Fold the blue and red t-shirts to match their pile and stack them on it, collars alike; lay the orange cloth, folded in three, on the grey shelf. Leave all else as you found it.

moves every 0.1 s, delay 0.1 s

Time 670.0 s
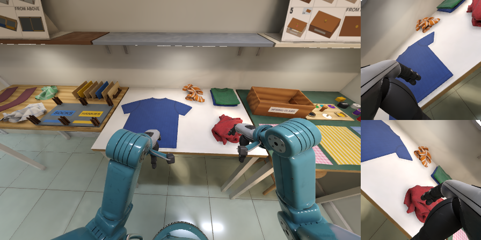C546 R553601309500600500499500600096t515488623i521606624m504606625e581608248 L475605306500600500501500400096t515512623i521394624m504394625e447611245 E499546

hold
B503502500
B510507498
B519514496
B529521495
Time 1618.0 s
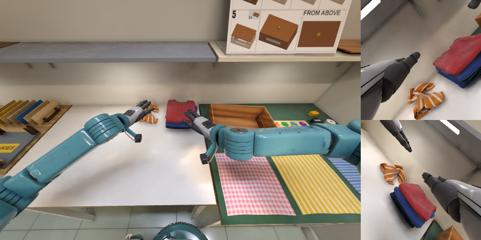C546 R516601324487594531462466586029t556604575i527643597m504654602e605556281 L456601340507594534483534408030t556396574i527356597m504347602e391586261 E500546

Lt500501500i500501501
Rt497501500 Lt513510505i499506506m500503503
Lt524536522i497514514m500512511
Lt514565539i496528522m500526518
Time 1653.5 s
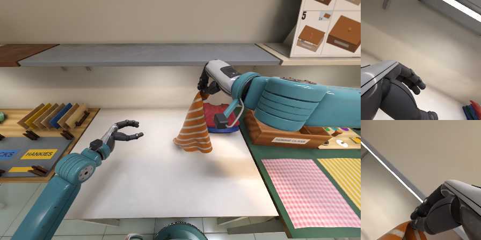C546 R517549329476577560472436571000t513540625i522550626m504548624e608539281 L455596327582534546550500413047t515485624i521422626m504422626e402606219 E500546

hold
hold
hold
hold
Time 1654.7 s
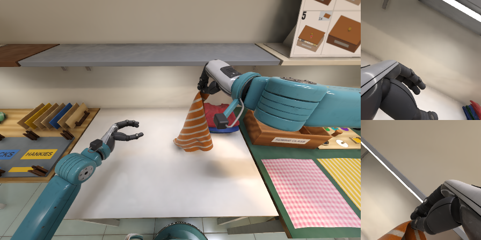C546 R517549329476577560472436571000t513540625i522550626m504548624e608539281 L455596327582534546550500413047t515485624i521422626m504422626e402606219 E500546

hold
hold
hold
hold
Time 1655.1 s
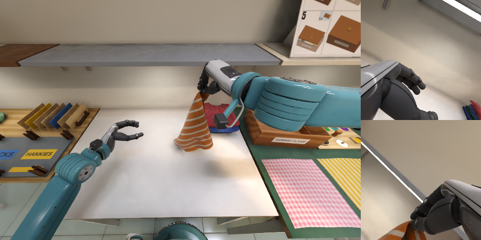C546 R517549329476577560472436571000t513540625i522550626m504548624e608539281 L455596327582534546550500413047t515485624i521422626m504422626e402606219 E500546

hold
hold
hold
hold
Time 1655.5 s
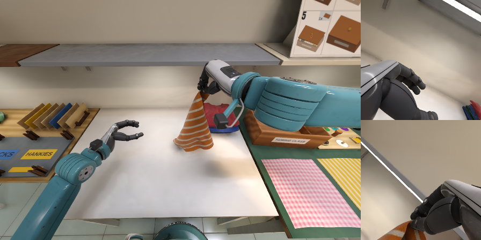C546 R517549329476577560472436571000t513540625i522550626m504548624e608539281 L455596327582534546550500413047t515485624i521422626m504422626e402606219 E500546

hold
hold
hold
hold
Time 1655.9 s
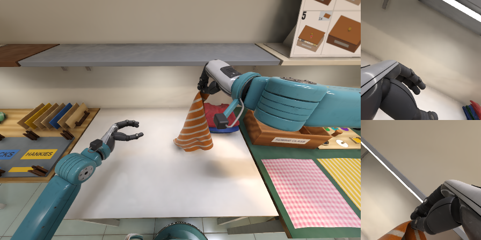C546 R517549329476577560472436571000t513540625i522550626m504548624e608539281 L455596327582534546550500413047t515485624i521422626m504422626e402606219 E500546

hold
hold
hold
hold
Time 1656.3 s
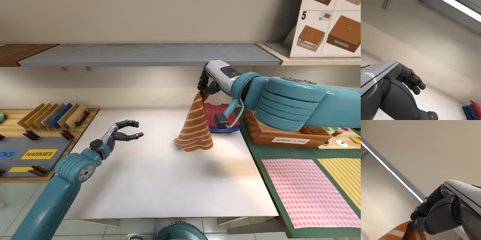C546 R517549329476577560472436571000t513540625i522550626m504548624e608539281 L455596327582534546550500413047t515485624i521422626m504422626e402606219 E500546

hold
hold
hold
hold
R500498501500497500500 L500499500501502499500
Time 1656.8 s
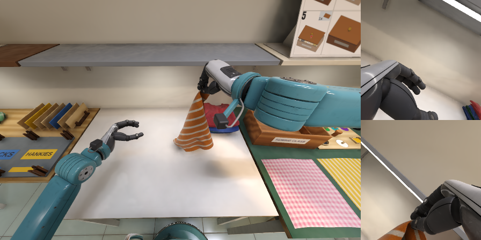C546 R517549329476577560472436571000t513540625i522550626m504548624e608539281 L455596327582534546550500413047t515485624i521422626m504422626e402606219 E500546

R500495502499494499500 L500498500501504499500
R499492503498492499500 L501497499501506499500
R498490503498490499500 L501496498501507498500
R499490503498489499500e509489490 L501497498501507497500
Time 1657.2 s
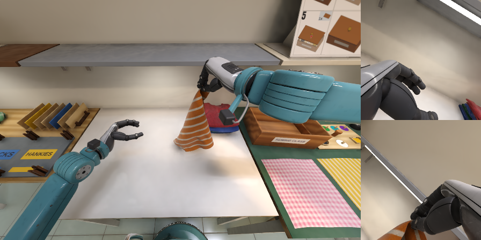C546 R516546329472578556465437570000t513540625i522550626m504548624e611537278 L455595326585532541544500410047t515485624i521422626m504422626e396602221 E500546

R499490503498488499500 L501497498501507497500
R499491504498488499500 L501497499501508498500
R498491504498489499500 L500497499501508498500
R498492503498489499500 L500497499501507498500
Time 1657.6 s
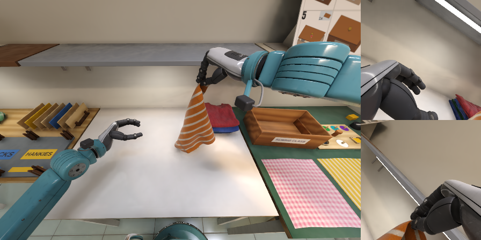C546 R515542331464580548452440564000t513540625i522550626m504548624e614533275 L456594325590528532533500406047t515485624i521422626m504422626e387595224 E500546

R498493503498489498500 L500497499500506498500
R498495503498488498500 L501498498500507498500
R498495503498488499500 L501498498501507498500
R498495503499489499500 L502498499501507498500
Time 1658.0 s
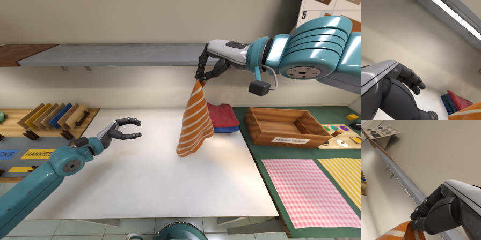C546 R514540331459583539440444557000t513540625i522550626m504547624e615530274 L456592324594525523524500403047t515485624i521422626m504422626e378585228 E500546

R498495503499489499500 L503497499500507498500
R498495503499490499500 L508496499500507498500e481461526
R498496502499491499500 L506498499501506498500e482454529
R497496502499491498500 L495500500e485454524
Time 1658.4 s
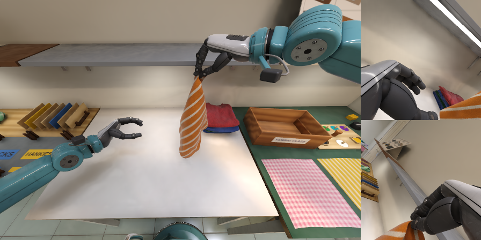C546 R513538332455584531431445548000t513540625i522550626m504547624e614529275 L459591323597522513513501401047t515485624i521422626m504422626e370570239 E500546

R497497502499490498500 L492501500499502499500e490464517
R497497503499489498500 L496500499499504499500
R497496503499489498500 L500499499500506499500
R497496502499489498500 L501499498500506499500
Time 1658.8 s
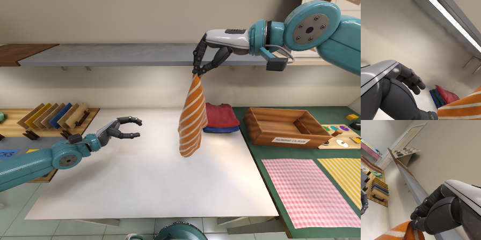C546 R512536333453585523423448537000t513540625i522550626m504547623e610530278 L456590323598520509509501400047t515485624i521422626m504422626e368557245 E500546

R496498502499489498500 L501500498500506499500
R496498502499488498500 L502499499500505498500
R497498502500488498500 L501499500499505499500
R497498502500490498500e488499509 L501500499499505499500
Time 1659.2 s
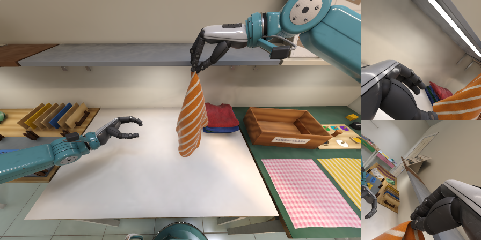C546 R510535334453587513416451524000t513540625i522550626m504547623e605533283 L457590322598518501501500400047t515485624i521422626m504422626e368555248 E500546

R497499501500493498500
R498500501500495499500 L501500499500502499500
hold
R500500500
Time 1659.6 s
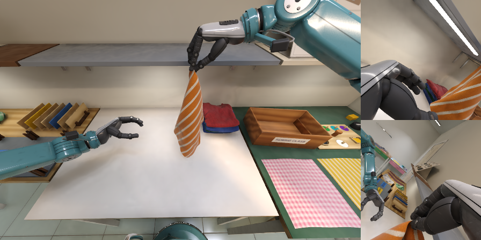C546 R509535334453588509413453516000t513540625i522550626m504547623e602532286 L457590322598517496496500400047t515485624i521422626m504422626e368554249 E500546

hold
hold
hold
hold
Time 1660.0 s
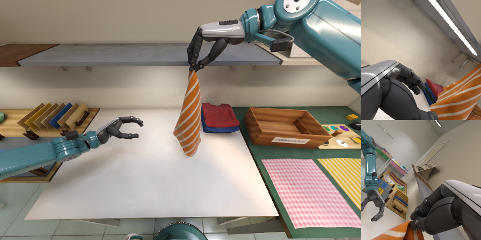C546 R509535334453588509413452516000t513540625i522550626m504547623e602532285 L457590322598517496496500400047t515485624i521422626m504422626e368554249 E500546

hold
hold
hold
hold
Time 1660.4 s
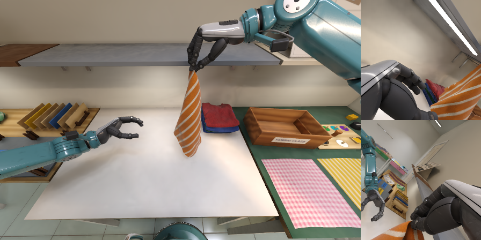C546 R509535334453588509413452516000t513540625i522550626m504547623e602532285 L457590322598517496496500400047t515485624i521422626m504422626e368554249 E500546

hold
hold
hold
hold
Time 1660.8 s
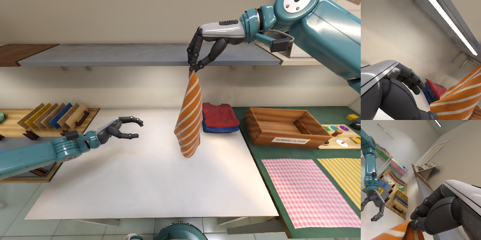C546 R509535334453588509413452516000t513540625i522550626m504547623e602532285 L457590322598517496496500400047t515485624i521422626m504422626e368554249 E500546

hold
hold
hold
hold
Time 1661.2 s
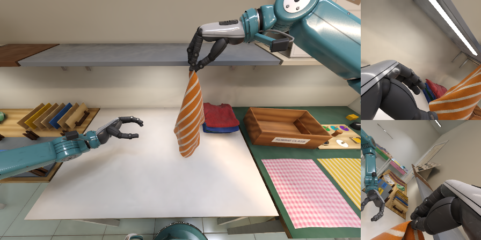C546 R509535334453588509413452516000t513540625i522550626m504547623e602532285 L457590322598517496496500400047t515485624i521422626m504422626e368554249 E500546

hold
hold
hold
hold
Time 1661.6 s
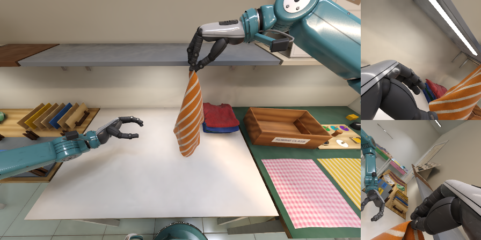C546 R509535334453588509413452516000t513540625i522550626m504547623e602532285 L457590322598517496496500400047t515485624i521422626m504422626e368554249 E500546

hold
hold
hold
hold
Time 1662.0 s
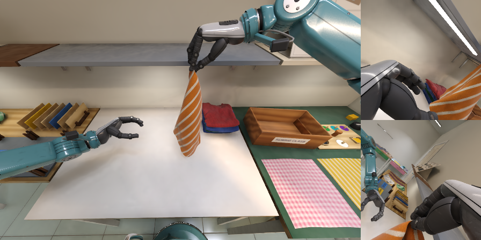C546 R509535334453588509413452516000t513540625i522550626m504547623e602532285 L457590322598517496496500400047t515485624i521422626m504422626e368554249 E500546

hold
hold
hold
hold
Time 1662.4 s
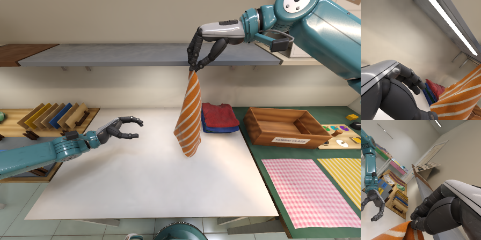C546 R509535334453588509413452516000t513540625i522550626m504547623e602532285 L457590322598517496496500400047t515485624i521422626m504422626e368554249 E500546

hold
hold
R501500500500497499500 L501501500500501500500
R501500499500495499500 L502501499
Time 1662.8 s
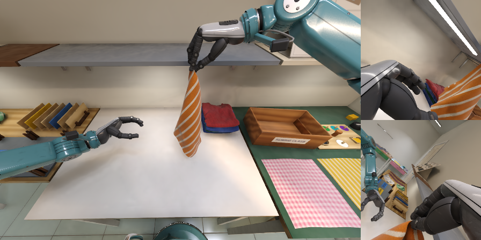C546 R509535334454588508413453514000t513540625i522550626m504547623e601532286 L457590322598517496496500400047t515485624i521422626m504422626e368554249 E500546

R502500498499493500500 L503502499500502500500
R502500497499491500500 L504502498500503500500
R502499497500489500500 L505502498500503500500
R502500496500489499500 L506503497500502499500
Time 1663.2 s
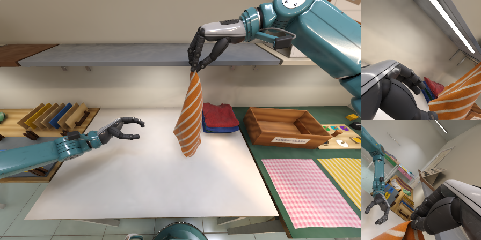C546 R510535333453588501412453503000t513540625i522550626m504547623e598534288 L459591321598517492492500400047t515485624i521422626m504422626e369554251 E500546

R502500496500490499500 L506502497500502499500
R502500496500490499500 L506502498500503500500
R502500496500490499500 L505502498500503500500
R502500496500490499500 L505502498500503499500
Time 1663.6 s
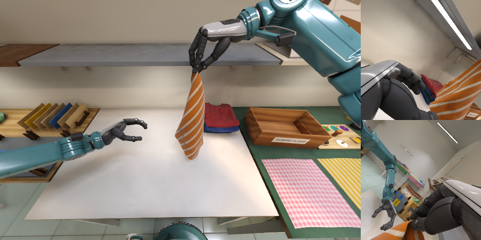C546 R511535330455589495412454490000t513540625i522550626m504547623e594534290 L461592320598516488488500401047t515485624i521422626m504422626e370555252 E500546

R502499496500490499500 L506503498500502499500
R501499496500490499500 L506503498500502499500
R501500496500490499500 L506503499500502499500
R501500495500489499500e489495504 L506503499500503499500
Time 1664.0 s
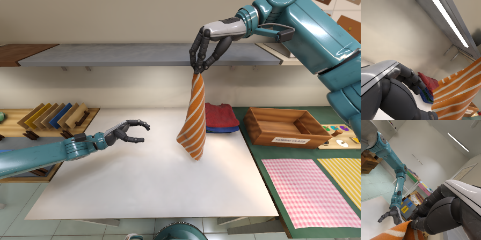C546 R512535329457589488414455477000t513540625i522550626m504547623e590534292 L464593319598515485485500401047t515485624i521422626m504422626e371556254 E500546

R502499495501489499500 L506503498
R502500495501490499500 L506502499500502500500
R501501495500490499500 L506502499499502499500
R501500495500490499500 L506502500499503499500
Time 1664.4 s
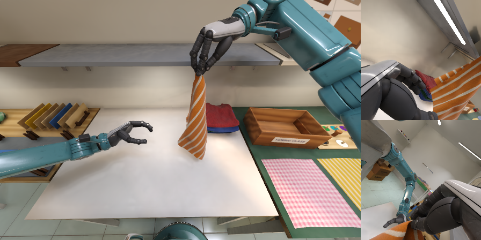C546 R513535326460590482418456463000t513540625i522550626m504547623e585533294 L466594318597513482482500402047t515485624i521422626m504422626e372557257 E500546

R501499494501490499500 L507503499500503499500
R502500494501490499500 L507503499500502499500
R501500494501490499500 L507503499500502499500
R501500494501490498500 L507503499500502499500
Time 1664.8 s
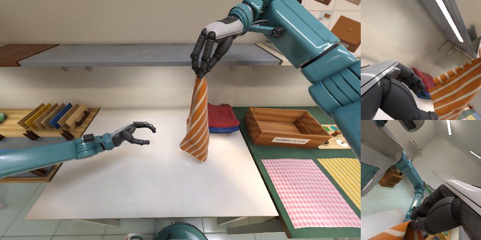C546 R513535323464591478424458451000t513540625i522550626m504547623e581532296 L469595318597512478478500402047t515485624i521422626m504422626e374559259 E500546

R501499494501490498500 L507503499500502499500
R501499494500490499500 L507502499500502499500
R501500494500490499500 L507502500500502499500
R501501494501490498500 L507503500499502499500
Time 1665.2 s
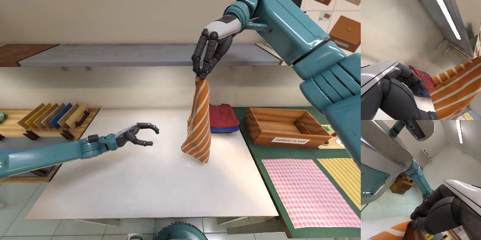C546 R514535321470591473431460440000t513540625i522550626m504547623e575530297 L472596317596510475475500403047t515485624i521422626m504422626e376560261 E500546

R501500493502489498500 L507503500499502499500
R501500493501490499500 L507503500
R501500495501492499500 L505502500500501499500
R501500497501495499500 L504501500
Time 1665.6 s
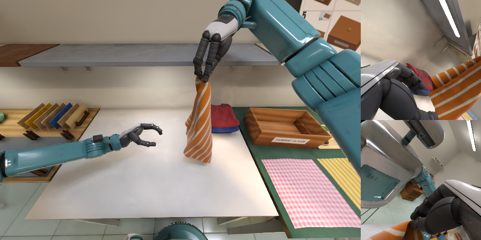C546 R515535318475593471440462430000t513540625i522550626m504547623e571529298 L475598317596509473473500404047t515485624i521422626m504422626e377562263 E500546

R500499498500497499500 L502501500500501500500
hold
R500500500500500500500
hold
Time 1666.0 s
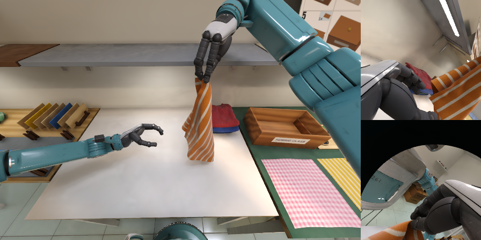C546 R515535317477593471441463428000t513540625i522550626m504547623e570529298 L476598317596509472472500404047t515485624i521422626m504422626e378562264 E500546

hold
hold
hold
R500499500
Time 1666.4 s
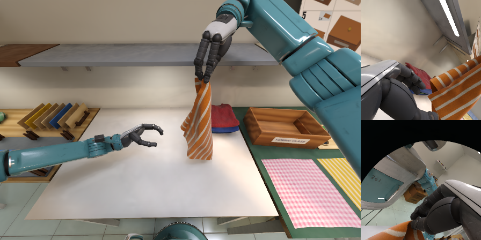C546 R515535317477593471441463428000t513540625i522550626m504547623e570529298 L476598317596509472472500404047t515485624i521422626m504422626e378562264 E500546

hold
hold
hold
hold
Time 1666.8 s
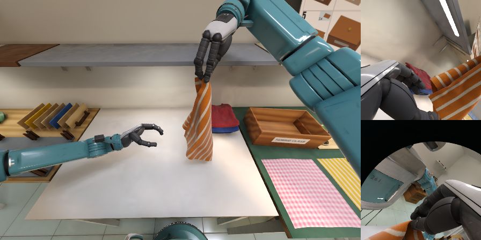C546 R515534317477593471441463428000t513540625i522550626m504547623e570529298 L476598317596509472472500404047t515485624i521422626m504422626e378562264 E500546

hold
hold
hold
hold
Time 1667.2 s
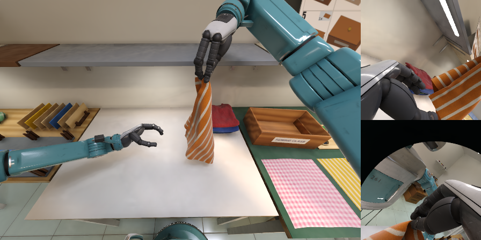C546 R515534317477593471441463428000t513540625i522550626m504547623e570529298 L476598317596509472472500404047t515485624i521422626m504422626e378562264 E500546

hold
hold
hold
hold
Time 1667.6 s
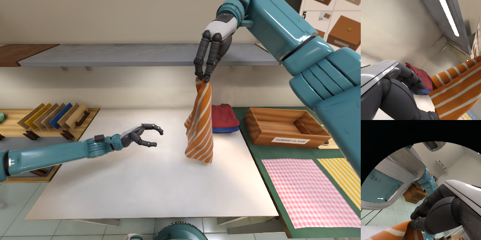C546 R515534317477593471441463428000t513540625i522550626m504547623e570529298 L476598317596509472472500404047t515485624i521422626m504422626e378562264 E500546

hold
hold
hold
hold
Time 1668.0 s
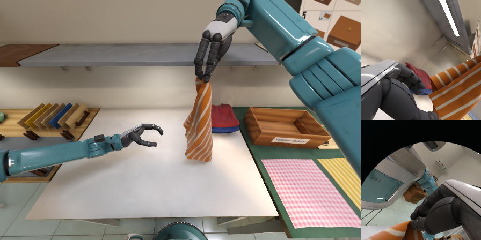C546 R515534317477593471441463428000t513540625i522550626m504547623e570529298 L476598317596509472472500404047t515485624i521422626m504422626e378562264 E500546

hold
hold
hold
hold
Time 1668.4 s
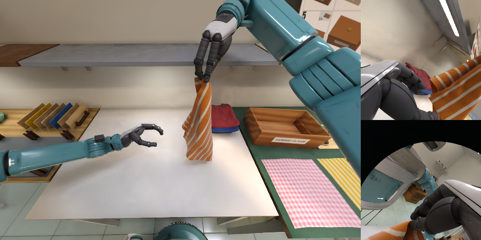C546 R515534317477593471441463428000t513540625i522550626m504547623e570529298 L476598317596509472472500404047t515485624i521422626m504422626e378562264 E500546

hold
hold
hold
hold
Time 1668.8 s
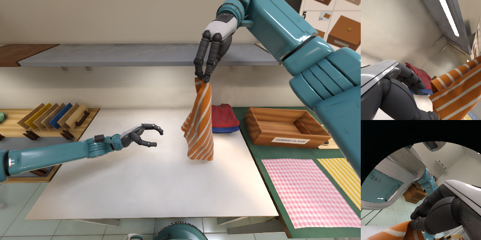C546 R515534317477593471441463428000t513540625i522550626m504547623e570529298 L476598317596509472472500404047t515485624i521422626m504422626e378562264 E500546

hold
hold
hold
hold
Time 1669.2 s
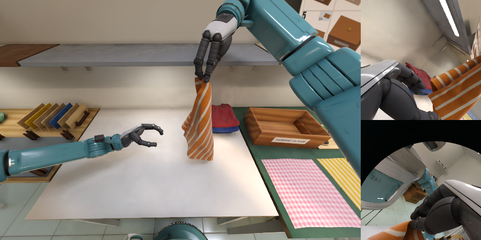C546 R515534317477593471441463428000t513540625i522550626m504547623e570529298 L476598317596509472472500404047t515485624i521422626m504422626e378562264 E500546

hold
hold
hold
hold
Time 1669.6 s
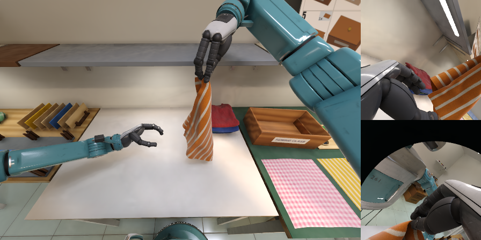C546 R515534317477593471441463428000t513540625i522550626m504547623e570529298 L476598317596509472472500404047t515485624i521422626m504422626e378562264 E500546

hold
hold
hold
hold
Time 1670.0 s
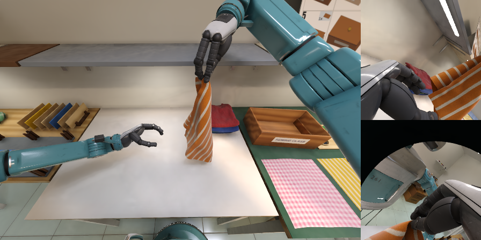C546 R515534317477593471441463428000t513540625i522550626m504547623e570529298 L476598317596509472472500404047t515485624i521422626m504422626e378562264 E500546

hold
hold
hold
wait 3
L502501503500501500500i500501500m500501500
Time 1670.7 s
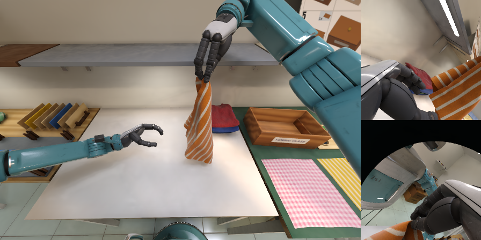C546 R515534317477593471441463428000t513540625i522550626m504547623e570529298 L476598317596509472472500404047t515485624i521422626m504422626e378562264 E500546

L504502506500502499500t500494499i500504499m500503499
L506504510500503498500t500498500i500503500m500502500
L507505512499503498500t500494499i500504499m500502499
L508505512499503499500t501489498i500507499m500504499
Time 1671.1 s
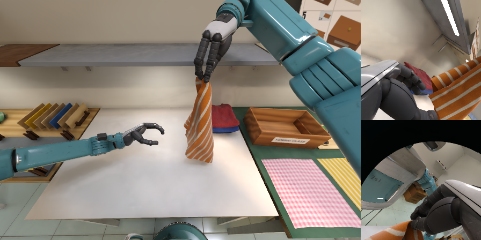C546 R515534317477593471441463428000t513540625i522550626m504547623e570529298 L478599320595507469469500405042t515481624i521425625m504425625e382563269 E500546

L509505511499504499500t500500501i500499500m499500500
L510505510500504498500t500503501m500499501
L511505510500503498500i500496501m500498501
L512504509499502499500
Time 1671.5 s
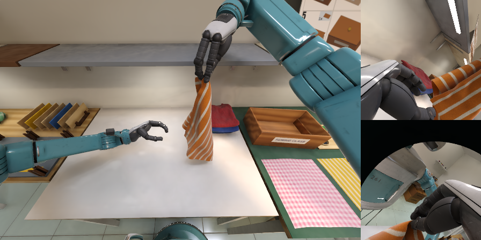C546 R515534317477593471441463428000t513540625i522550626m504547623e570529298 L481601324593504463463501407039t515480624i521426625m504425625e388565275 E500546

L513504508499502499500
L513504507499503498500
L513504506499503498500
L514503505500502499500
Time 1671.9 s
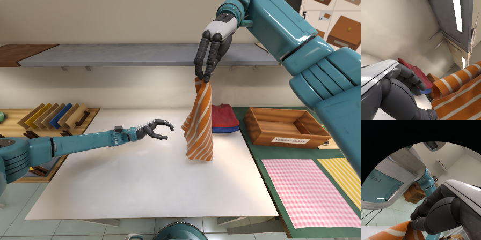C546 R515534317477593471441463428000t513540625i522550626m504547623e570529298 L487603328591501459459500409041t515481625i521425625m504425626e395568280 E500546

L514503504500501499500
L514502503499501499500
L514501502
L515501500
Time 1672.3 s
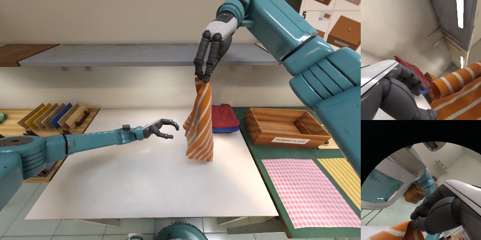C546 R515534317477593471441463428000t513540625i522550626m504547623e570529298 L493604329590500457457500410041t515481625i521425625m504425626e400570282 E500546

L515501497
L514500495
L513500494
L513500493
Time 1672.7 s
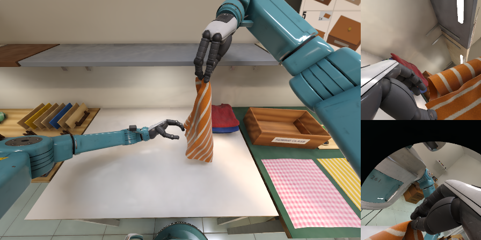C546 R515534317477593471441463428000t513540625i522550626m504547623e570529298 L499604328591500457457500409041t515481625i521425625m504425626e402571283 E500546

L512500492
L509500493
L506500495
hold
